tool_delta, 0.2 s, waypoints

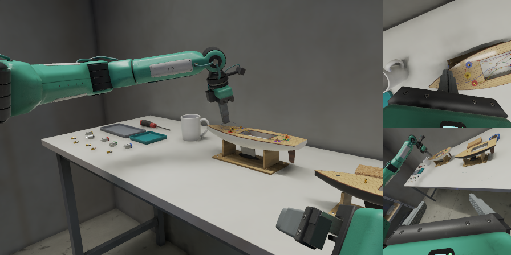R 133 178 233, -1 43 90, 89 42 -19, 110. L 105 233 1011, 18 97 16, 26 11 -96, 1. Camera 1153, -1 25 97, 100 4 0

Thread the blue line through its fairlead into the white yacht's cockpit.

R500500500500500500500 L505504500499499549504
